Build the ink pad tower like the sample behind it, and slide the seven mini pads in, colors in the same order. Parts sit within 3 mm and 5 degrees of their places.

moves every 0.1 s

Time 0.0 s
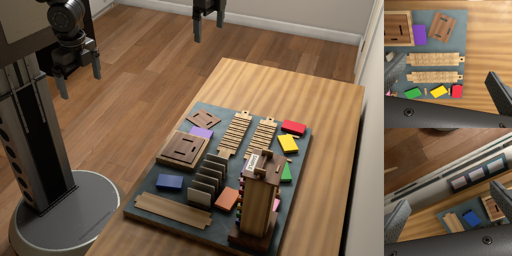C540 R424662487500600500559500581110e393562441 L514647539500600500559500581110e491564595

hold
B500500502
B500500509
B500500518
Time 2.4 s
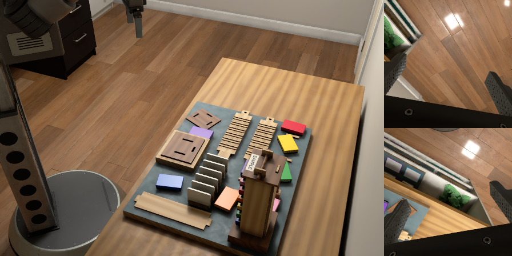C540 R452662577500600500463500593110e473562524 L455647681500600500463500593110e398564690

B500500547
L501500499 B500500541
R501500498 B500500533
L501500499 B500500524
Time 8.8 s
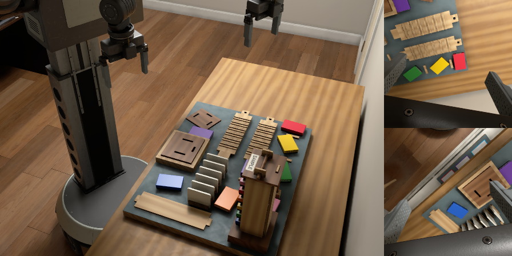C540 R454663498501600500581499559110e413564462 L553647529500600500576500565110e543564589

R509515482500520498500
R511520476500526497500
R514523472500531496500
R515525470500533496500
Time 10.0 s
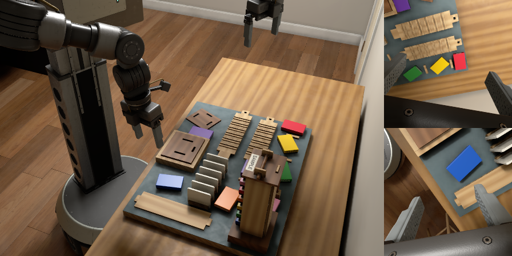C540 R472693462514599496571487431071e411594446 L553647529500600500576500565110e543564589

R515526469503533495500
R514526470504533495500
R514526471504533495500
R514527471504533495500
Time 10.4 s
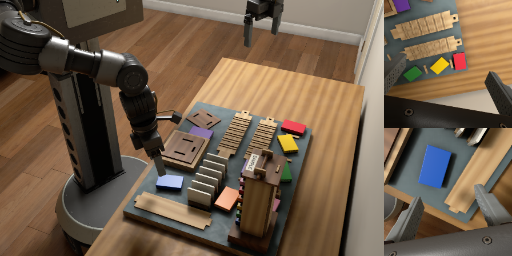C540 R478704449519598494530488405071e411606444 L553647529500600500576500565110e543564589

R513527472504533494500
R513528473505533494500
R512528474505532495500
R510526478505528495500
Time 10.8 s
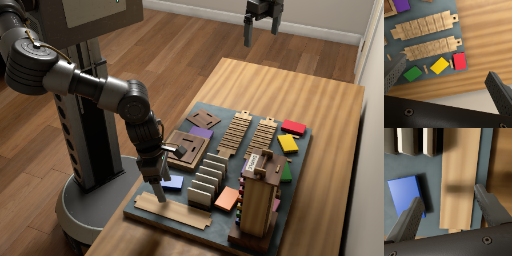C540 R483716438522597491483495402071e412619445 L553647529500600500576500565110e543564589

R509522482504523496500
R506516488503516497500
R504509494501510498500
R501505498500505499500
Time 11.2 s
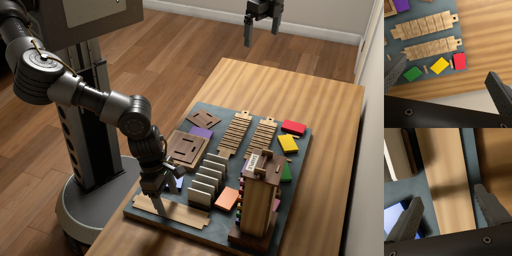C540 R485722433523597490462500407071e414627447 L553647529500600500576500565110e543564589

hold
R500500500
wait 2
R497497500
R493494500501500499500
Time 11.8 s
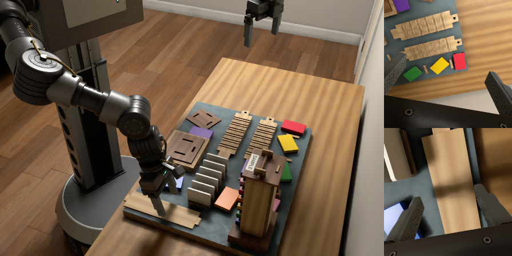C540 R484722433524597490462500408071e414627447 L553647529500600500576500565110e543564589

R486495499e486494490
R481499498e484493490
R483503501e486498492
R489505504
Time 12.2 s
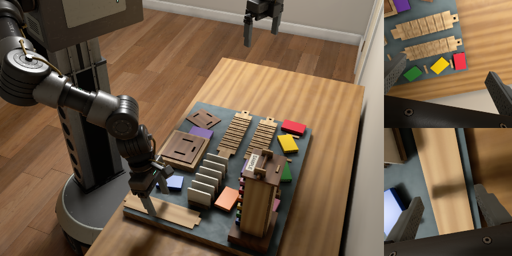C540 R478722433524596490462501408071e407625443 L553647529500600500576500565110e543564589

R495504504500500501500
hold
hold
hold
hold
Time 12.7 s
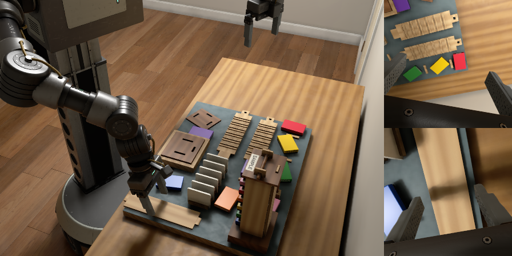C540 R477722434524597490462500408071e407625443 L553647529500600500576500565110e543565589

R499505500
R499510500499500500500
R500513501
R500511500
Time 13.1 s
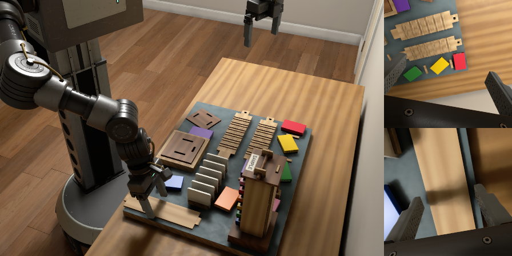C540 R477725434524597490462499408071e407628443 L553647529500600500576500565110e543565589

R500507500
R499503500500500500460
R500500500500500500460
R500500500500500500460
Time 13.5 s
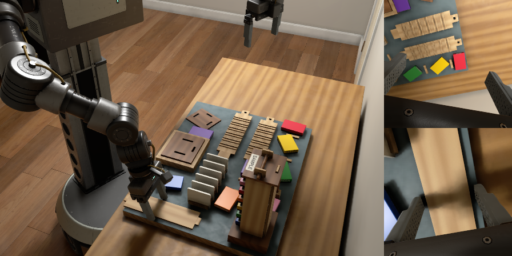C540 R477727434524597490462499408064e407629444 L553647529500600500576500565110e543565589

R500500500500500500460
R500500501500500500490
R500500500500500500490
R500499500500500500490
R500494500
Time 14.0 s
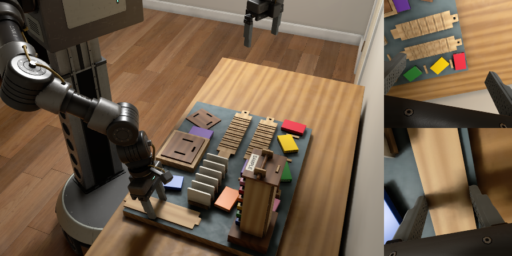C540 R477727434524597490462499408058e407629444 L553647529500600500576500565110e543565589

R500487501500501499500
R502481502501506495500
R503478504503513490500
R506479507505519485500
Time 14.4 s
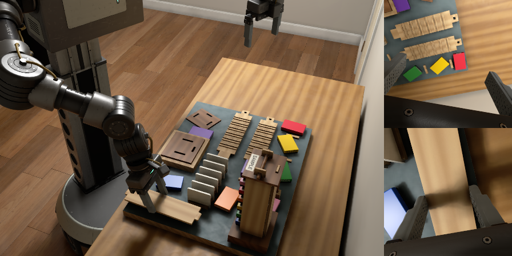C540 R478721435529595489453504412058e403626441 L553647529500600500576500565110e543565589

R507481510507523482500
R508484512509525481500
R508485513511525480500
R509485513512525480500
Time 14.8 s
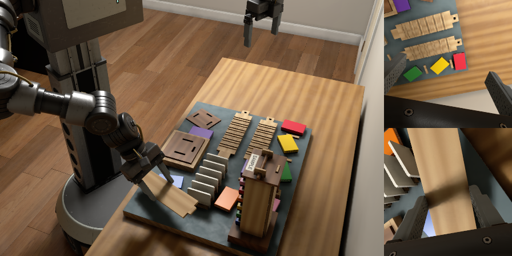C540 R481713439549586486430529435058e390631437 L553647529500600500576500565110e543565589

R508485513514524481500
R508485515515523481500
R508485515516522480500
R508484516517521480500e480519503
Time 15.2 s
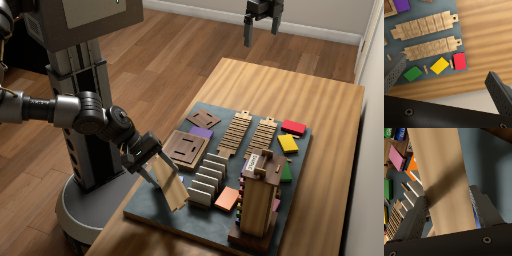C540 R484707445566573483426560469058e380639437 L553647529500600500576500565110e543565589

R508484516519521481500
R508484517520520482500
R508485517520519482500
R508484518521518481500
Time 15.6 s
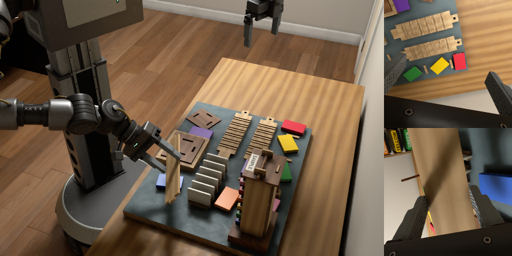C540 R488700452578559480442581510058e374648440 L553647529500600500576500565110e543564589

R508484519522517482500
R508483520523517482500
R508483520523516482500e499526514
R508483521524515483500
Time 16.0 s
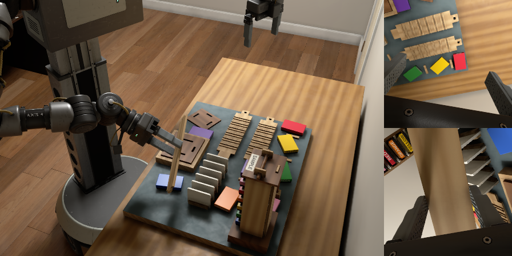C540 R491694460586545476471582549058e372659445 L553647529500600500576500565110e543564589

R509483522525515483500
R509484523525515484500
R509485525526514484500
R509487526526514484500
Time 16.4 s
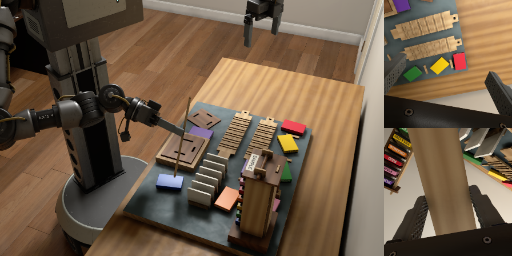C540 R495687469590534472502561579058e375672454 L553647529500600500576500565110e543564589

R509489527526514485500e518536535
R509493527527514486500e521535540
R510498527526513487500e522534544
R509505524523511489500
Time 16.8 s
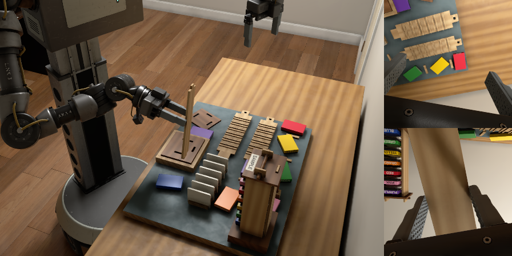C540 R499684481590527466528524593058e383687470 L553647529500600500576500565110e543564589

R508510520520509491500
R505510513514506493500
R503509508508503496500
R501505504504501498500
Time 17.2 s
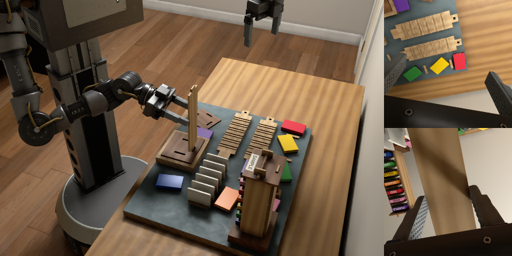C540 R501688487589526463538500592058e387694482 L553647529500600500576500565110e543564589

hold
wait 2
R500500501
hold
R500502500
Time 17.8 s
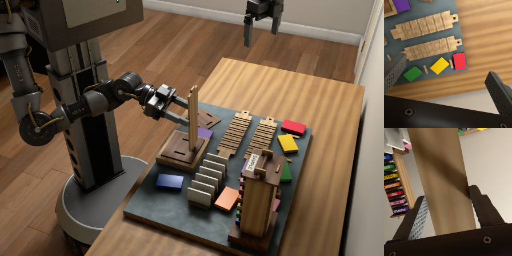C540 R502688487589526463538498592058e387694482 L553647529500600500576500565110e543564589

R500503500
R500506500
R500507500
R500507500
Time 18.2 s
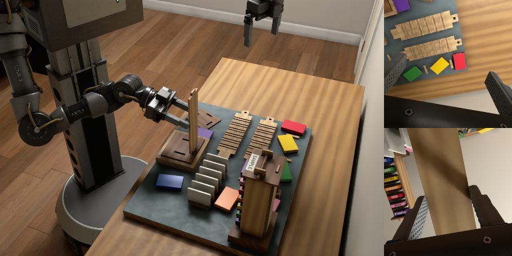C540 R502691487589526463538498592058e386695483 L553647529500600500576500565110e543564589

R499507500
hold
hold
R500501500
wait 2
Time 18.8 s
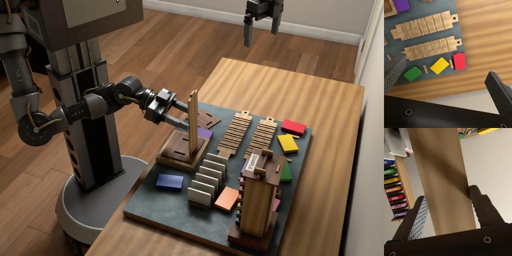C540 R502692487589525463538499592058e385695483 L553647529500600500576500565110e543564589

R500501500501500500519
hold
hold
hold
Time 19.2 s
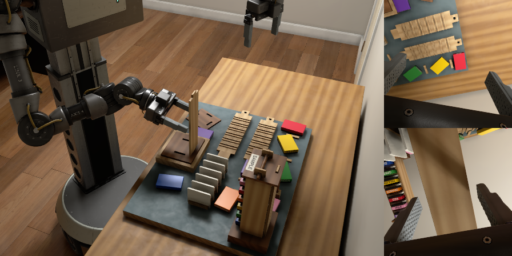C540 R502693487589526463538498592077e385695483 L553647529500600500576500565110e543564589

hold
hold
L499501500499502500460
L499503500499504500460
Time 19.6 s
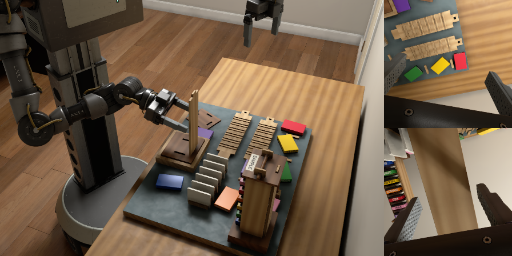C540 R502693487589526463538498592077e385695483 L553648529500600499577500563110e544564590

R498498501 L500506501497509501460
R493494503 L500510501495516502500
R486490504499500501500 L500514502493522501460
R478486504498499501500e489500497 L500518502491527500460e515520523
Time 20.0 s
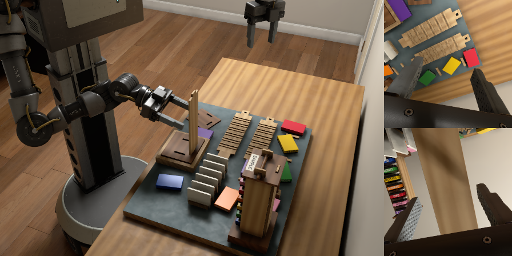C540 R498690488589526463538499592077e384695483 L553652530497600492591506542060e546567594

R469489497497497503500e476495483 L499520502489530499473
R461498485494494505500e459483464 L500520501488531498500e516526528
R454505474492491508500e444468447 L500520501487531496500e515528528
R451509467490490509500e437453440 L501520501487531494500
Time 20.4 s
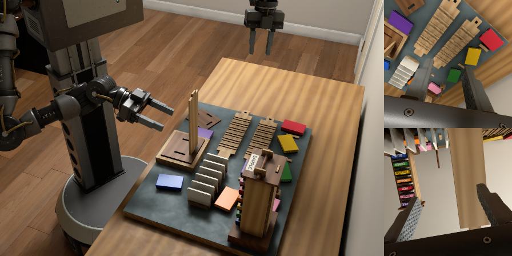C540 R481689482590531469529510595077e368689470 L553661530494597477600505497040e553578605

R448511464489489511500 L501520501487531493500
R447512464488488513500 L501519502487530492500
R444511464487488514500 L501519503487530490500
R443509464486488515500 L501519502487529489500
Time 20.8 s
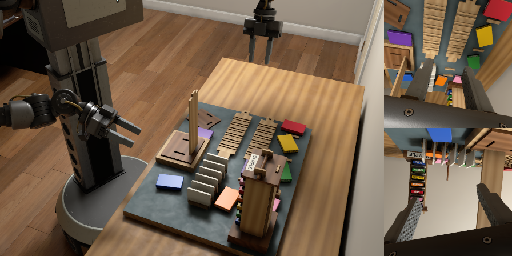C540 R458693467588542477509531594077e342664451 L554669531493592462589488455040e556587616

R441507464486487517500 L500519502486529489500
R440505465487487518500 L500518502486529488500e503527526
R438502466488487519500 L500518503486529486500e502528525
R437499468489488519500 L500517503486528486500e500523521
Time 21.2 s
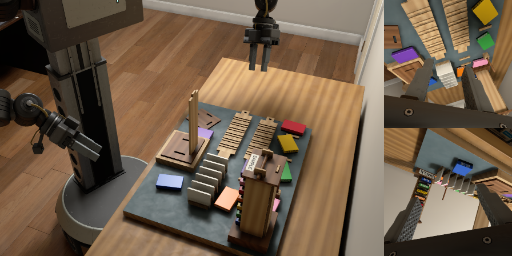C540 R433694453579559483483548586077e321638448 L554677532490585448559463428040e558597626

R435495469491488519500 L499517502486527485500
R435493472493488518500 L498517502486526484500
R440491474495489516500 L498517502486526483500e499524519
R447492478498492513500 L498518502486526483500e498526516
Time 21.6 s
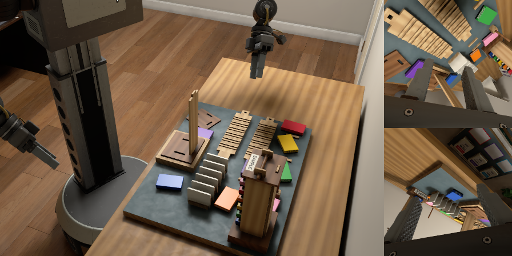C540 R408691442565575488458549577077e305621456 L553684532486576436518439423040e558606634

R460493484499494509500 L499518503485525483500e497520513
R473496489500496506500 L498518503485524482500
R485496493 L497516502484523481500
R494499497500500502500 L496517502484523481500
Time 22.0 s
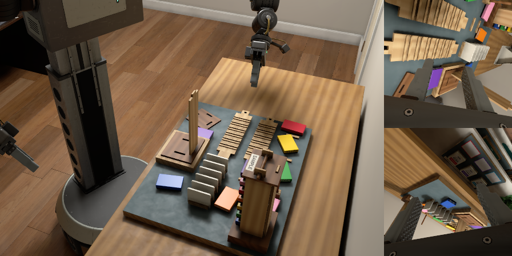C540 R397689438560579491451545575077e299616461 L552692533480565427476424440040e557614638

R499500499500500501500 L497517502483523480500
L497518503483522479500e498519503
L497519503483521478500
L496518503482519478500
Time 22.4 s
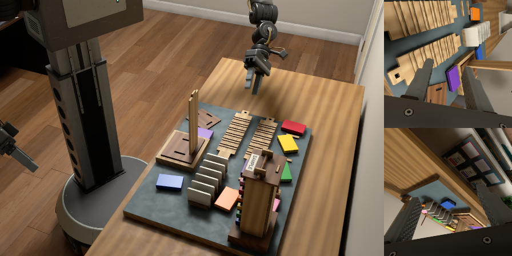C540 R398689438560580491451545575077e299616461 L551699534474553419438427472040e556621639

L496518503482518478500
L496520504482518478500
L496520503481517477500
L496521503480515477500e497527492
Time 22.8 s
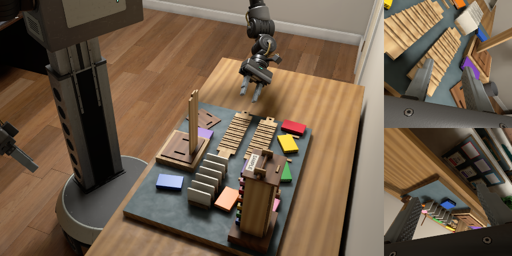C540 R398689438560580491451545575077e299616461 L549707536468540414415448508040e556629637

L497522503480514476500e496529491
L497522504480513476500
L498520503482511478500
L499519503484508481500
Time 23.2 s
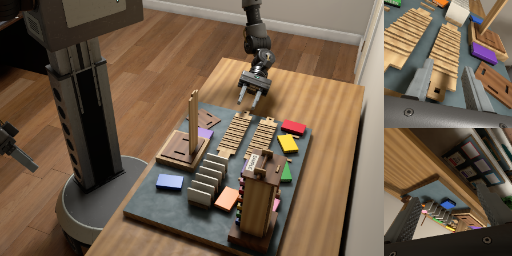C540 R398689438560580491451545575077e299616461 L548716537463527411407484534040e554641632

L499515502488505485500
L499511502492503489500
L500505501495502494500
L500502500
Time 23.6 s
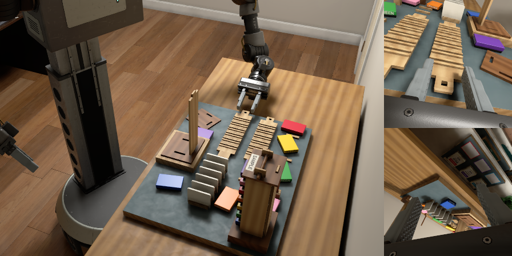C540 R398689438560580491451545575077e299616461 L548720538462522410408500539040e552649629

hold
hold
hold
L501504501
L501509501
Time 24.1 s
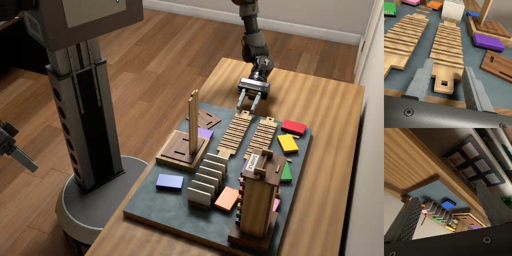C540 R398689438560580491451545575077e299616461 L548721538462522410408500539040e551649629

L500512500
L500511500500499500500
L500507500
L500503500501500500460
